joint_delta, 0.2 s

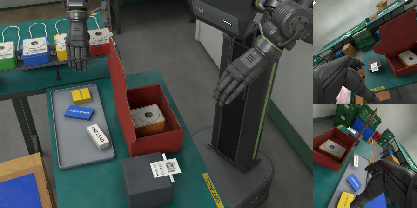R joints 105 58 -109 110 94 -48 3, 506 -181 179, -5 -5 -100, 66 75 -7, 81, tips 12 -9 104, 18 87 105, 3 88 105, -11 88 102, -24 87 87. L joints 133 94 -112 132 91 -71 34, 398 300 283, -3 -18 -98, -98 17 0, 81, tips 13 10 103, 18 -89 104, 3 -90 105, -11 -90 102, -24 -88 86. Torso joints 706. Base. Camera 1009 725 852, -50 -57 -65, -75 66 -1

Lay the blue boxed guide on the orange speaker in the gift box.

R410440488400464599521500i500500500m500500500r500500500l500500500 L500500500500501500500500 B500500500
